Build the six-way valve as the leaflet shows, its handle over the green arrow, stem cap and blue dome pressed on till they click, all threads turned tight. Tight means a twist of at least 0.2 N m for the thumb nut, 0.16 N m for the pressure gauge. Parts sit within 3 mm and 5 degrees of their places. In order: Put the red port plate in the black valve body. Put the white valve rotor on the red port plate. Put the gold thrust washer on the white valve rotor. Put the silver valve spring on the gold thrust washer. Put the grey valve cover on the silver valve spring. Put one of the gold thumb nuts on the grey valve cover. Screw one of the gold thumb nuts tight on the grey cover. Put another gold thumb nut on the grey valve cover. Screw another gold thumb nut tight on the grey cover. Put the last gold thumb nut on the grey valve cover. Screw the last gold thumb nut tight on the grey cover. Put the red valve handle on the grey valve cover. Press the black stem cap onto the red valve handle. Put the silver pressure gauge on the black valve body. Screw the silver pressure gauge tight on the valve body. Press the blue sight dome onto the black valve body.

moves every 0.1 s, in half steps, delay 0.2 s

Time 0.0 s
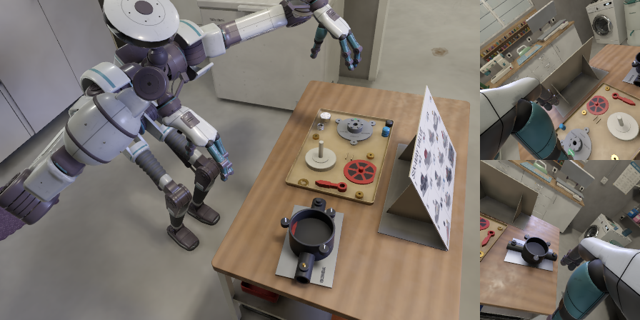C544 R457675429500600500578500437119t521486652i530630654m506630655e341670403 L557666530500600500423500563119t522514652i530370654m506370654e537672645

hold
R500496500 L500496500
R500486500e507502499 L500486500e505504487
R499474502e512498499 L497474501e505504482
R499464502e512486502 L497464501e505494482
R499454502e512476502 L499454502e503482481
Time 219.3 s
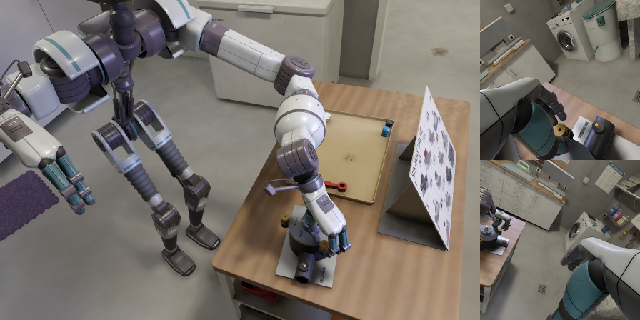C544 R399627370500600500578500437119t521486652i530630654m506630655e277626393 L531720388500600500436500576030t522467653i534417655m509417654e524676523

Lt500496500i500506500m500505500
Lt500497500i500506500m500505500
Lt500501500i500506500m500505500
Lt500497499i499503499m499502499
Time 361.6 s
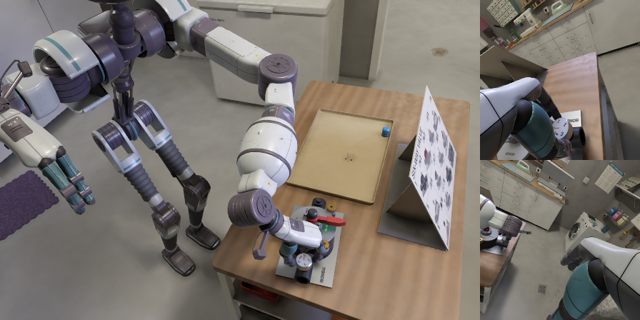C544 R399627370500600500578500437119t521486652i530630654m506630655e277626393 L517725379501600500401501489024t521473654i522410655m509446592e509655488

L502500501499590502500t500489497i502516497m500501496e564480576
L501500503499606502500i502514497
L501498503499608502500t501488498m500500496e562482589
L499498502498602504500m500500496
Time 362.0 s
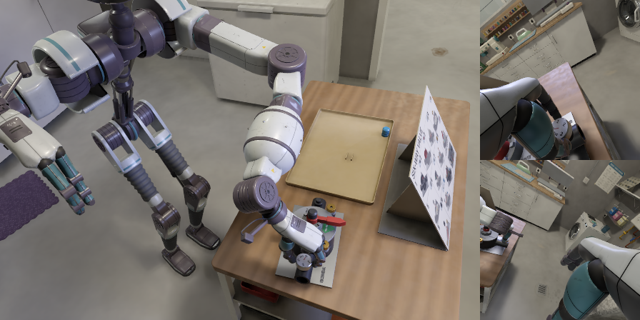C544 R399627370500600500578500437119t521486652i530630654m506630655e277626393 L517726379501600501404501526022t521471653i522412655m509446590e517652497

L499498502498596504500m500500496e539476563
L499498502498586504500m500500496e528472546
L499498502498574504500
L499498502498566504500m500500496
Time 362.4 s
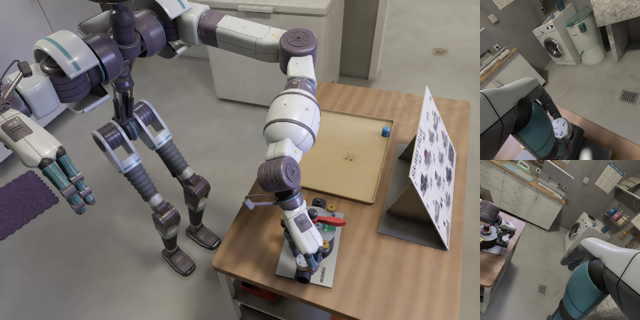C544 R399627370500600500578500437119t521486652i530630654m506630655e277626393 L517726379502600501445500584021t522470653i522412654m509447585e527648512

L500498500498564504500
L500498500498562504500m500499497
L498498499498560504500e496526495
L498498499501558503500
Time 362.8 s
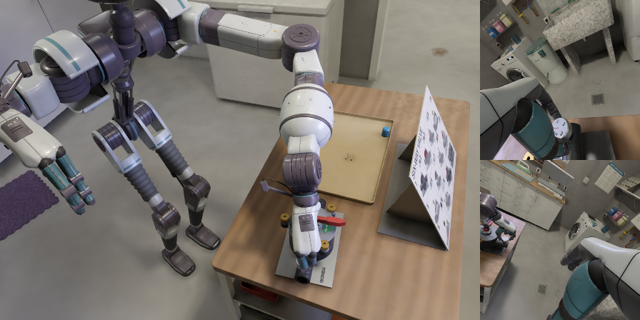C544 R399627370500600500578500437119t521486652i530630654m506630655e277626393 L517726379502600500492500600021t521470653i522411654m509446581e529647516

L498496499501562503500i502514498m500498499e480552478
L498496499499568502500e465578468
L498496499499572502500e455570452
L498498499500576500500
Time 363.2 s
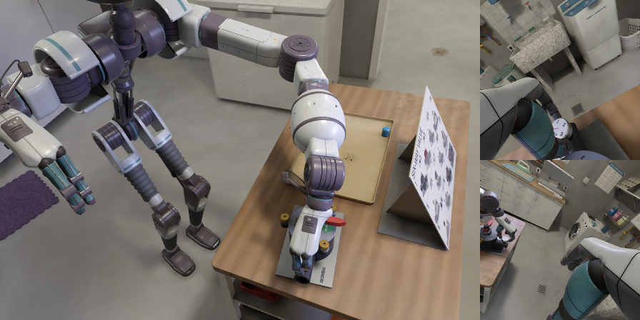C544 R399627370500600500578500437119t521486652i530630654m506630655e277627393 L517726379500600500540500592022t521471653i522412655m509444578e527654514

L498496499501582498500
L498496499501580498500
L498496499503552499500
hold
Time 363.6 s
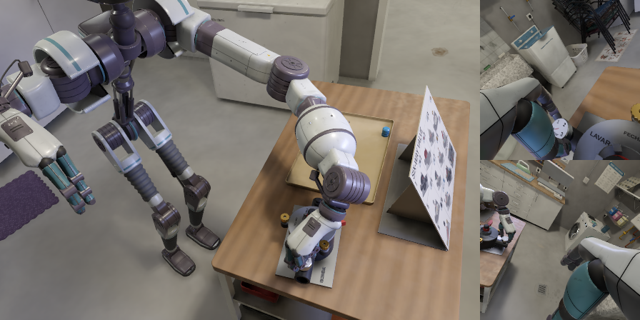C544 R399627370500600500578500437119t521486652i530630654m506630655e277627393 L517726379499600498582501557023t521471653i522413655m509444578e517664502

hold
Li502511497
Lt501494499i501505499
L500496500500496500500t501500500i500501500
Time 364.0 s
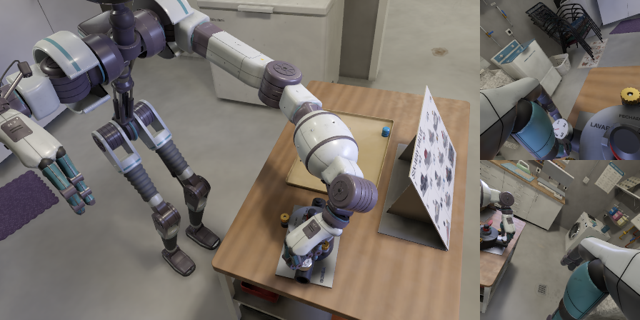C544 R399627370500600500578500437119t521486652i530630654m506630655e277627393 L517726379499600499590501544023t521472653i522413655m509444578e511662492

L499494502500488500500t501501500i499500500
L499492502500476500500t500501500i500499500
L502496501500452500500i500499500e545506562
L502500501500428500500t500501500i500498500
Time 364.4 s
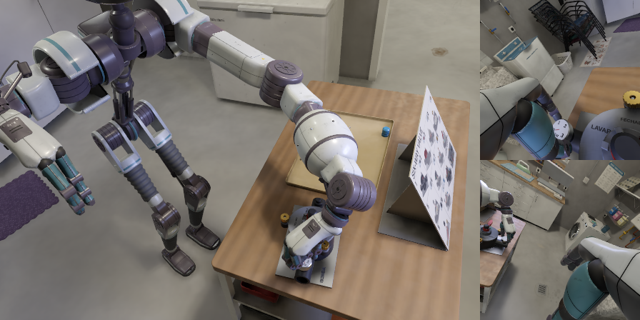C544 R399627370500600500578500437119t521486652i530630654m506630655e277627393 L517725379500600500588501547026t522474654i522412655m509444578e512662494

L501502503500420500500t500504500i499495500m500500502
L498502504497424501500t500503500m500501507e549490575
L499500502497430501500
L499500502497434501500m500500507
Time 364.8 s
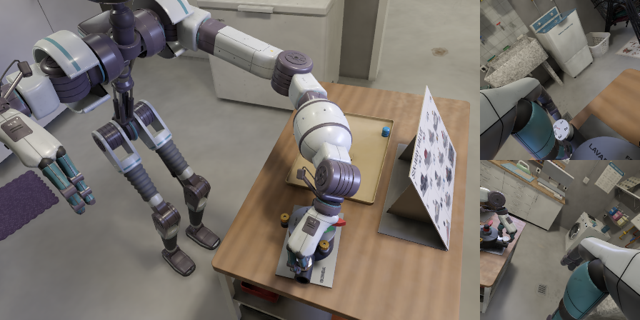C544 R399627370500600500578500437119t521486652i530630654m506630655e277626393 L517725379500600501560499580029t522475654i522410655m509444579e521663508

L497502501497434501500m499500507e520494535
L499504502498434499500i500501500m499501506e511506526
L502502501498434499500m500501505
L500502500498432499500m500500502
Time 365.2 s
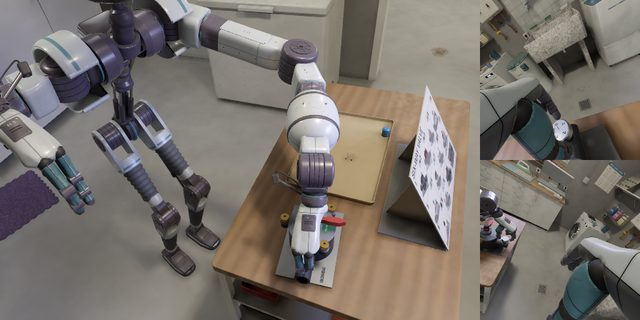C544 R399627370500600500578500437119t521486652i530630654m506630655e277626393 L517725379500600500516500599031t521477654i521407655m509445588e527659517

L500502500501428498500m500500502
L500502500501422498500e488504476
L501500498501414498500
L499502497502404496500e465510441
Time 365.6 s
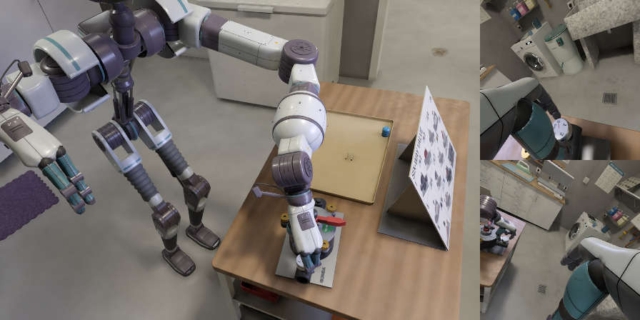C544 R399627370500600500578500437119t521486652i530630654m506630655e277626393 L517725379499600500462500592031t521477654i522407655m508446592e527660518

L501502498502394496500
L501500498502386496500e438512407
L500502500502396496500
L498504499505424496500
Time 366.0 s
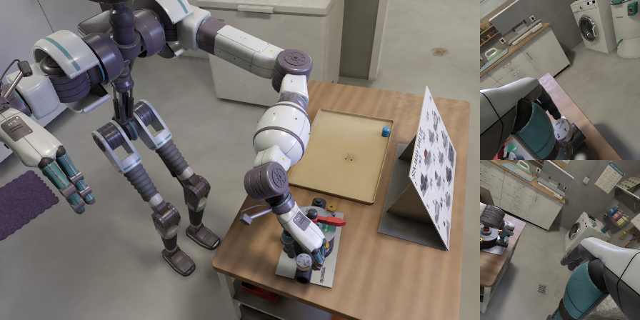C544 R399626370500600500578500437119t521486652i530630654m506630655e277626393 L517725379498600499412499547031t521477654i522407655m508446593e521662508

L500506500505456496500
hold
L501502503504494497500
hold
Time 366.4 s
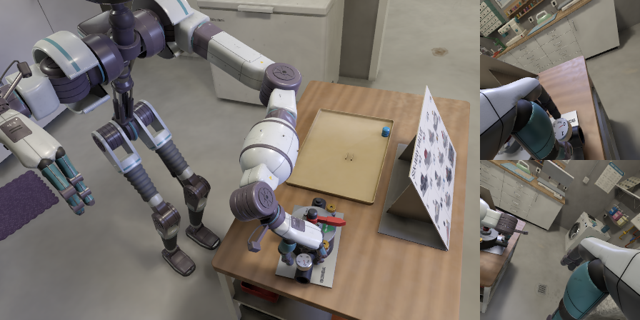C544 R399627370500600500578500437119t521486652i530630654m506630655e277627393 L517725379499600499400499503031t521477654i522407655m508446593e511665494

hold
L499500497500502500500t500496500i501504500
L501500498500504500500t500494500i501506500
L500500500500506500500i501506500
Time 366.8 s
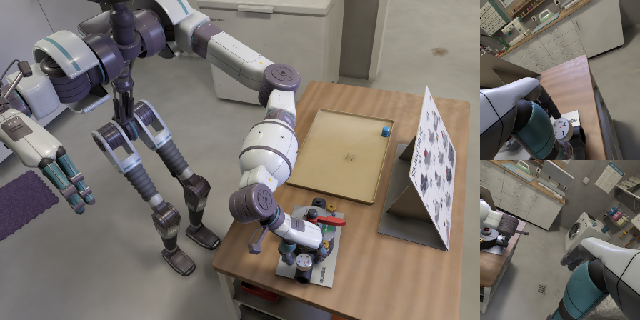C544 R399627370500600500578500437119t521486652i530630654m506630655e277627393 L517725379500600500400500500030t521477654i522407655m508446593e510665493

L499500502500508500500t500495500i500502500
L499500502500516500500t500498499i500504499e515492515
L500500500500530500500t500494498i501509498m500500498
L502500501500564500500t500490498i502514497m500501496
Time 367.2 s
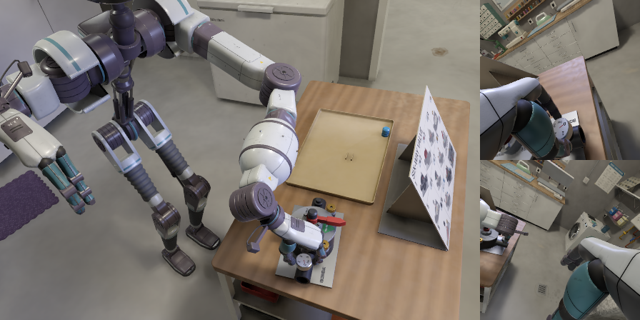C544 R399627370500600500578500437119t521486652i530630654m506630655e277627393 L517725379500600500400500505024t522472654i522410655m508446593e511665494

L500500500499594502500t500488498i502515497e561486582
L499500502499610502500m500500496
L499498502498610504500m500500496e554480582
L499500502498598504500m500500496e544470566
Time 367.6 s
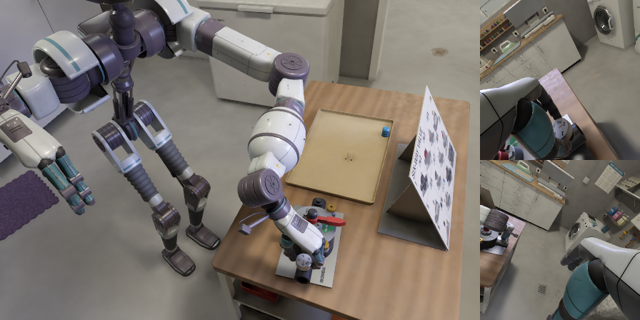C544 R399627370500600500578500437119t521486652i530630654m506630655e277627393 L517726379501600501415501552022t521471653i522412655m508447589e519663503

L499500502498586504500m500500496
L499498502498576504500e519486533
L499498502497550505500m500500496
hold
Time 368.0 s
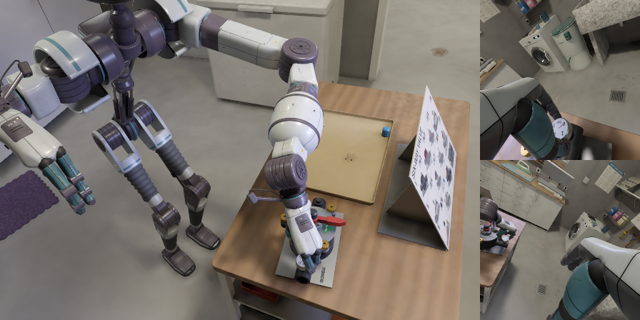C544 R399627370500600500578500437119t521486652i530630654m506630655e277627393 L517726379502600501460500592021t521471653i522412655m509446585e527657516

L497498501498504504500m500499497
hold
L497500501500504500500t500488497i502515497m500499498
L497500501500524500500t500487497i502516497m500499498e503482499
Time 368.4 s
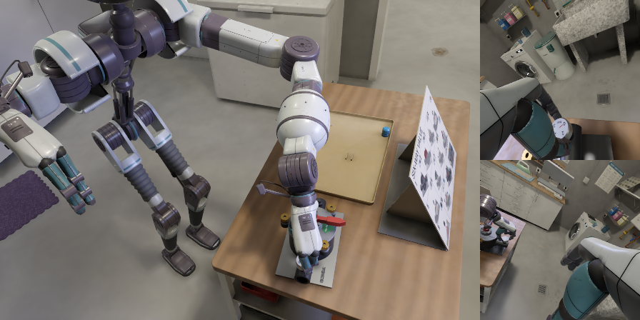C544 R399627370500600500578500437119t521486652i530630654m506630655e277627393 L517726379500600500481500598022t522471653i522412655m509446581e528657518

L497498501500546500500
L498498499499560502500
L498498499501564503500
L500498500501566503500
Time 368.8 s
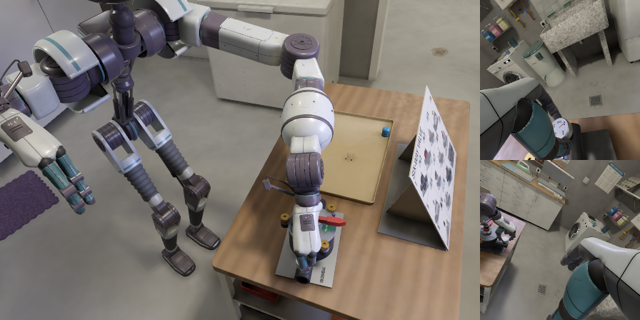C544 R399627370500600500578500437119t521486652i530630654m506630655e277626393 L517726379501600499502501600022t523470653i522412655m509444578e528655518

L500498500500568500500
L503498499500572500500t495486497
L503498499502572501500
L503498499502550501500
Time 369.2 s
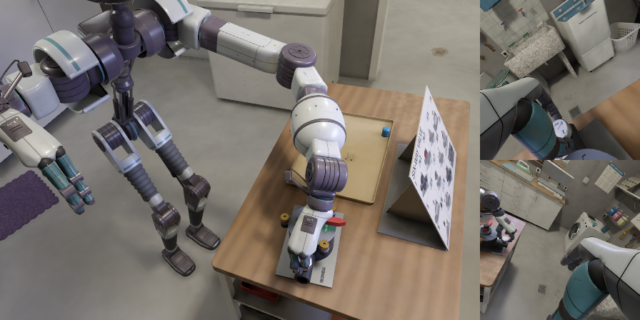C544 R399627370500600500578500437119t521486652i530630654m506630655e277627393 L516726379501600499547501588022t527471653i522413655m509444578e525661514

Lt491487497
hold
Lt489487497i502514497
Lt493491498i502511498
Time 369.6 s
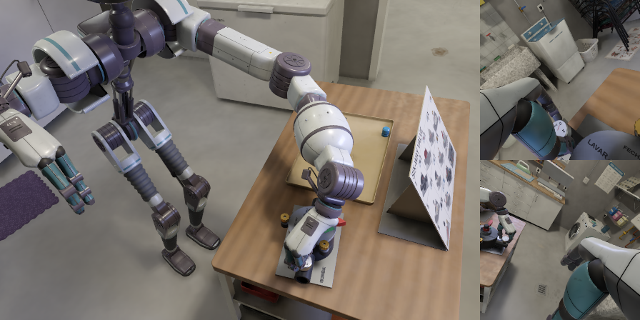C544 R399627370500600500578500437119t521486652i530630654m506630655e277627393 L516726380500600499569501572020t529470653i522414655m509444578e520663506

Lt497497499i500504499
L506498497t500501500i500499500
L506496497
L505492498t499500500i500499500
L503484499t499500500
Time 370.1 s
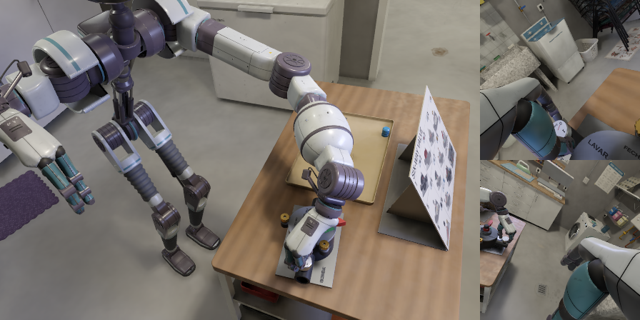C544 R399627370500600500578500437119t521486652i530630654m506630655e277626393 L516726380500600500569501572022t529471653i522414655m509444578e519663505

L501470503t499502500i499498500
L506454510t497507500i499494500m500501504
L515446524500498500500t495506500m500500507
L530442543500496500500t495504500m500500507
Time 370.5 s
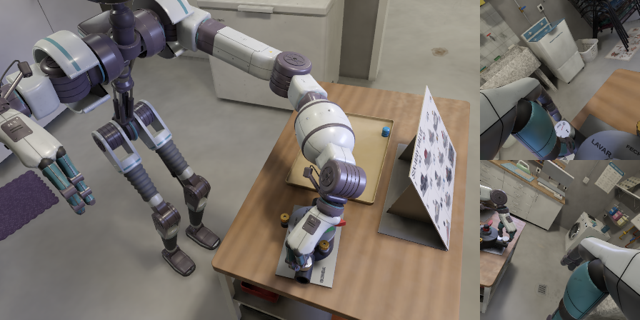C544 R399627370500600500578500437119t521486652i530630654m506630655e277626393 L517723379500600500569500572024t529472653i522412655m509444578e520662505

L543446561500494500500t496501500m500500508e543472565
L555452576500494500500m500500507e545474578
L560458583501494503500t498500500m500501506e541480585
L562466589501492503500m500500503e538488587
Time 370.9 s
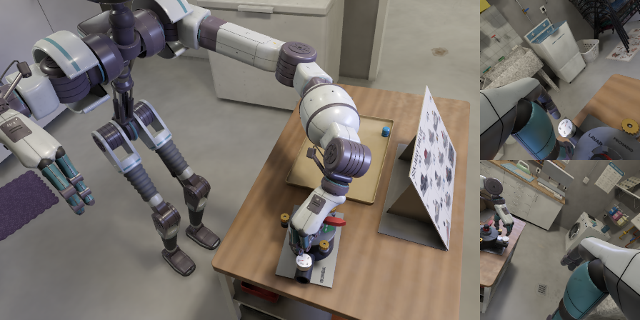C544 R399627370500600500578500437119t521486652i530630654m506630655e277626393 L522711387501600499568500574033t523478653i521406655m509445586e526657514

L564476590502492501500m500500502e534492590
L563492591502492501500e528498589
L563508591501492503500e523504586
L564514590501492503500e518506586
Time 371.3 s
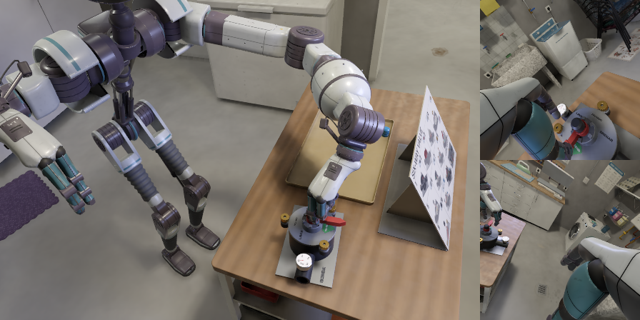C544 R399627370500600500578500437119t521486652i530630654m506630655e277626393 L534703405501600499564500577033t522478653i521405655m509446592e534654533

L563522591502492501500e515510584
L564522590500492500500e510510584
L564520590500492500500e507506582
L564524590502492501500e503506576
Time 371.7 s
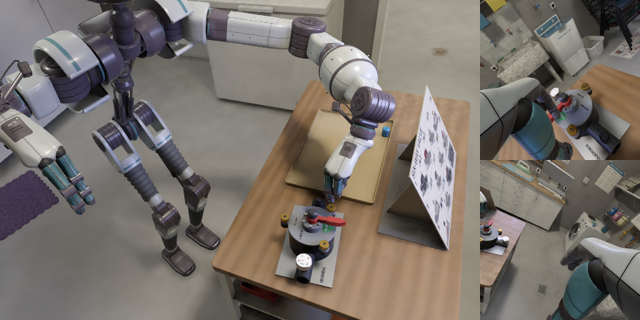C544 R399627370500600500578500437119t521486652i530630654m506630655e277627393 L545706422500600499560501580033t522478653i521405655m509446593e538655551

L563526591502492501500e502504573
L564522590502492501500
L563522591500492500500
L564522590500492500500
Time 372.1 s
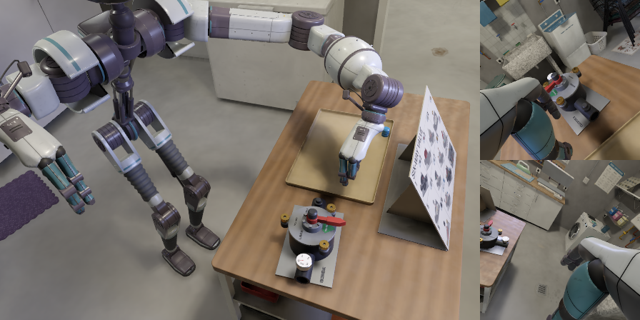C544 R399627370500600500578500437119t521486652i530630654m506630655e277627393 L560711443500600499554501584033t522478653i521405655m509446593e539656567

L564522590500492500500e495500561
L564524590502494501500e494496555
L564522590503492499500e492496554
L564522590501492498500e491500552
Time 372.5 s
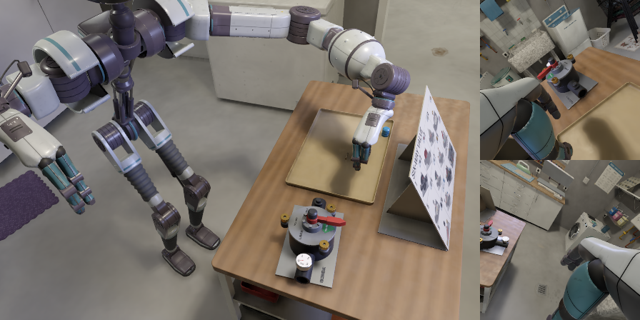C544 R399627370500600500578500437119t521486652i530630654m506630655e277627393 L572715462500600499549501587033t522478653i521405655m509446593e538658581

L563522591500492500500e490502549
L563522591500492500500e490504545
L564524590502492501500e491500538
L564524590502492501500e492498532
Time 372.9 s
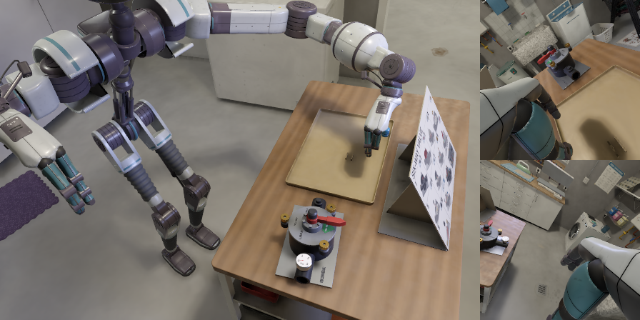C544 R399627370500600500578500437119t521486652i530630654m506630655e277626393 L585720480500600499545501589033t522478653i521405655m509446593e536657592

L564522590500492500500e491500529
L564520590501492498500e490500528
L562524589501492498500e494502520
L557522582501492498500e497502514
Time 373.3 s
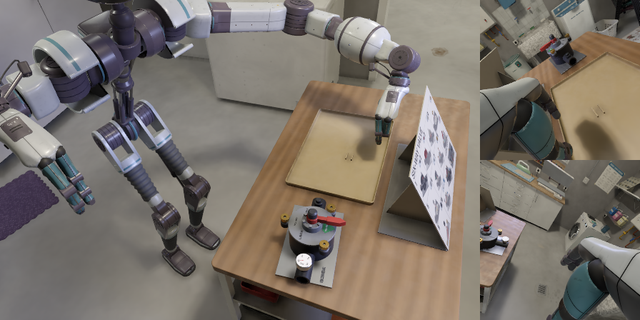C544 R399627370500600500578500437119t521486652i530630654m506630655e277626393 L596724497499600499540501592033t522478653i521405655m509446593e534658599

L549516571
L537512551503496499500
L524508533
L512504515
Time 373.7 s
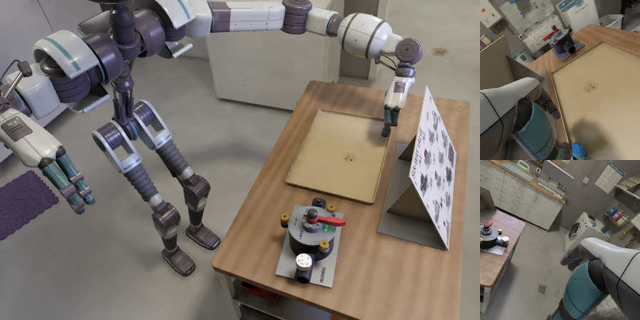C544 R399627370500600500578500437119t521486652i530630654m506630655e277626393 L609729517500600499535501594033t522478653i521405655m509446593e533658603

L503502506500498500500
hold
hold
L493508501501496498500t500498500i501503500
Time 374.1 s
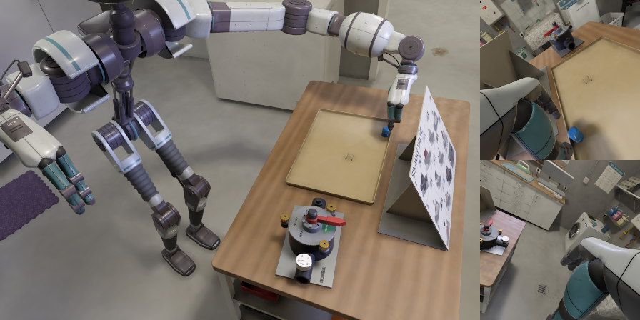C544 R399627370500600500578500437119t521486652i530630654m506630655e277626393 L613730521500600499533501594033t522478653i521405655m509446593e533659602

L487520502501490498500t500495500i501506500
L485534503500488500500t500495500i501506500
L490540502500490500500t500495500i500505500
L495538502500494500500t500498499i500504499
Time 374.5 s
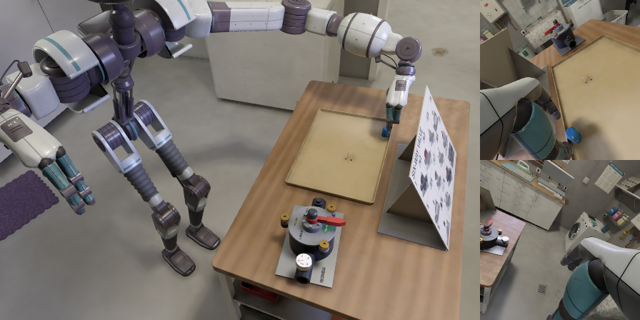C544 R399627370500600500578500437119t521486652i530630654m506630655e277626393 L611732521500600500530500595030t522477653i522408655m509445593e532659605

L498528499t500493499i501509499m500500498
L500520500t500499500i500501500m500500501
L500514500t500498500i500503500m500500499
L500508500t499502500i499496500m500500501
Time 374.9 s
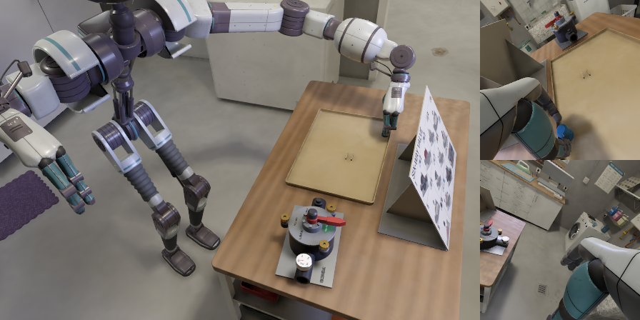C544 R399627370500600500578500437119t521486652i530630654m506630655e277626393 L610739522500600500525500597021t522471653i523414654m509445592e531662606

Lt500501500
hold
hold
Lt500499500i500501500
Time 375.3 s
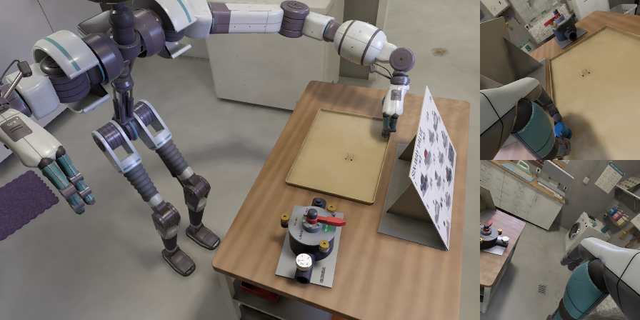C544 R399627370500600500578500437119t521486652i530630654m506630655e277626393 L610741522500600500525500597020t521470653i523415654m509446592e531663606

Lt500496500i501504500
hold
Lt500496500i500504500
Lt500497500i500504500
Lt500497500
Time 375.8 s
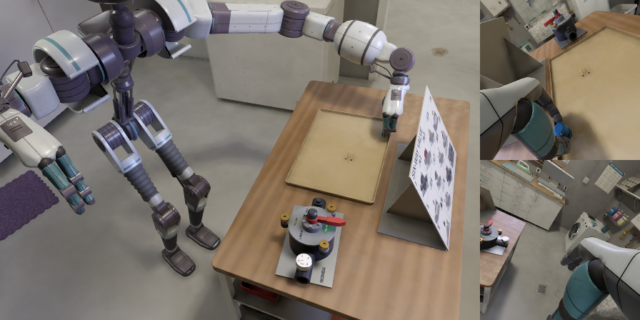C544 R399627370500600500578500437119t521486652i530630654m506630655e277626393 L610741522500600500525500597017t522468653i523416655m509446593e531663606

Lt499497500i500504500
Lt499497500i500504500
Lt500500501
Lt501497499
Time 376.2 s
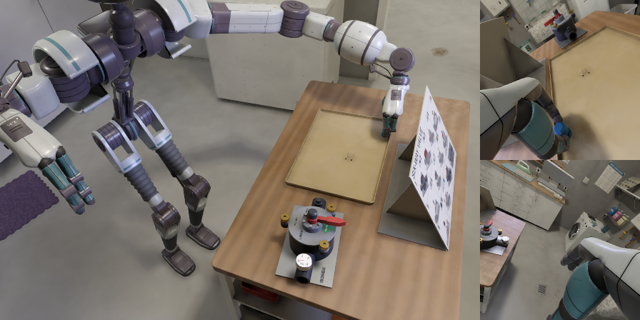C544 R399627370500600500578500437119t521486652i530630654m506630655e277626393 L610741522500600500525500597012t522465653i523420655m509446593e530663606

Lt501491498i501508498m500500497
Lt502484496i502513496m500501496
Lt501485496i502514495
Lt501484495i502516495m500500496
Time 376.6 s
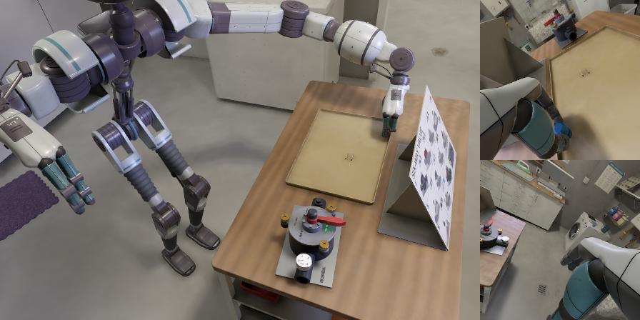C544 R399627370500600500578500437119t521486652i530630654m506630655e277626393 L610741522500600500525500597010t522463653i523422655m509445591e531663606

Lm500500496
Lt501484496m500500496
Lm500500496
L500498500
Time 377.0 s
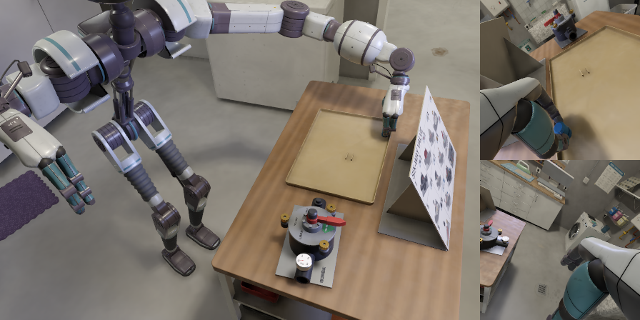C544 R399627370500600500578500437119t521486652i530630654m506630655e277626393 L610741522500600500525500597008t522462653i523422654m509446587e531663606

L500486500m500500496e502486505
L496472498
L489458487m500499497
L475456474500498500500
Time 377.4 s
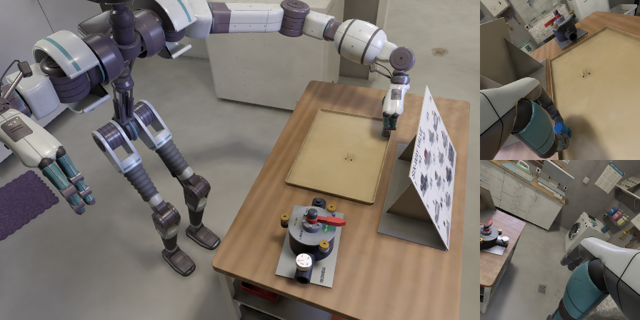C544 R399627370500600500578500437119t521486652i530630654m506630655e277627393 L610739521500600500525500597008t521462653i523422655m509446582e531662606

L461464455
L446478440
L436484428500498500500e500492504
L430486423e502490501
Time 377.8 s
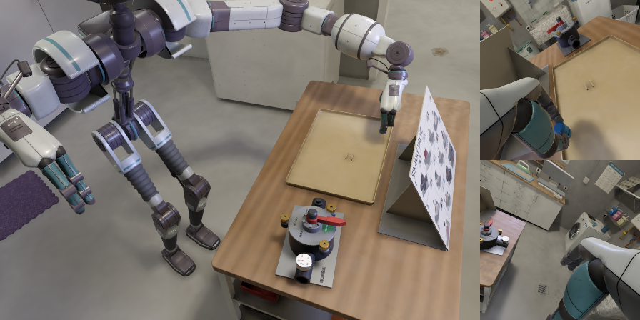C544 R399627370500600500578500437119t521486652i530630654m506630655e277627393 L604731515501600500524500597009t521462653i523422655m509445580e530659609

L427484419499498502500e503492495
L425484418499498502500
L428482417
L427486419499498502500
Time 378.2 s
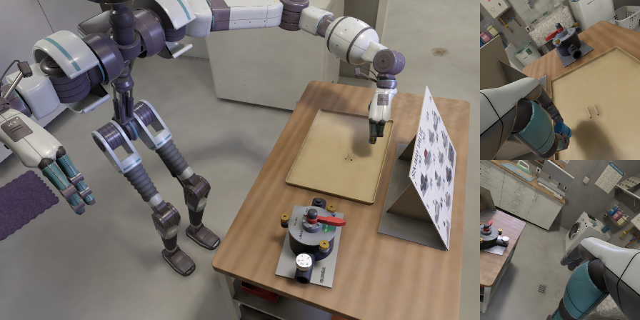C544 R399627370500600500578500437119t521486652i530630654m506630655e277627393 L590728498501600501523499597009t521462653i523422655m509445580e531657609

L427486419499498502500e508498475
L427484419500498500500e510494472
L427482419498498499500e510496467
L427484419e511502463
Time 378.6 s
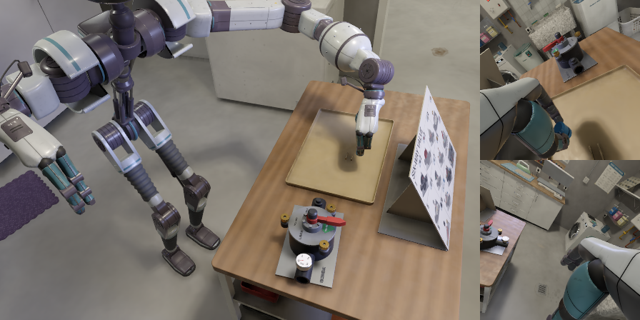C544 R399627370500600500578500437119t521486652i530630654m506630655e277626393 L575725481500600501521499598009t521462653i523422655m509445580e532657605

L428482417497498501500e512502456
L427484419500496500500e512502452
L427484419e512500447
L427484419500498500500e512500443
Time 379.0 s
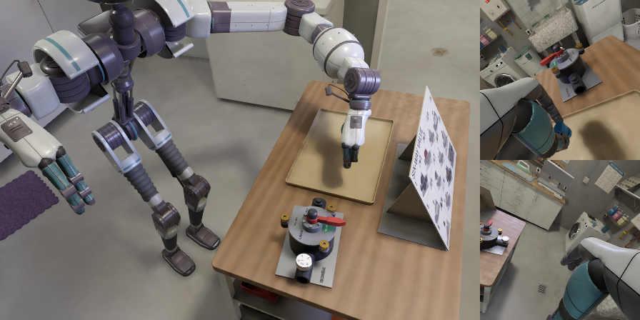C544 R399627370500600500578500437119t521486652i530630654m506630655e277627393 L561722464500600500520500598009t521462653i523422655m509445580e535657597

L427486419e509502439
L429484420498498499500e507502438
L437484426498498499500e506500442
L444490439e505502446
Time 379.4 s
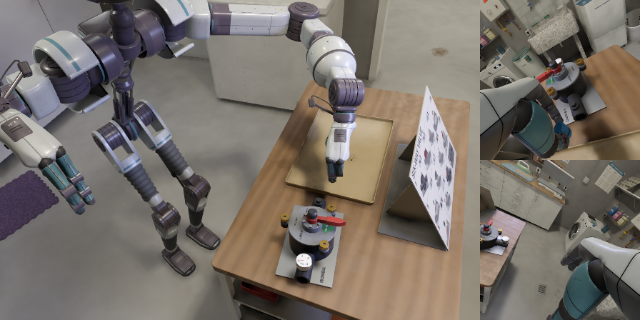C544 R399627370500600500578500437119t521486652i530630654m506630655e277627393 L548719450500600501518499598009t521462653i523422655m509445580e537657585

L459490454499498502500e502500461
L473494470
L490494486
L495500497
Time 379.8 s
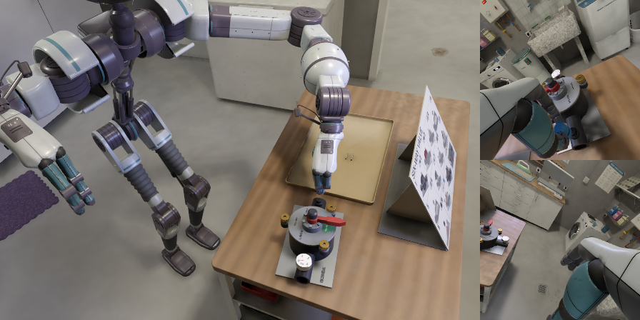C544 R399627370500600500578500437119t521486652i530630654m506630655e277627393 L536716435500600501517499599009t521462653i523422655m509445580e538657574

hold
hold
L499510497498500499500
L499520497
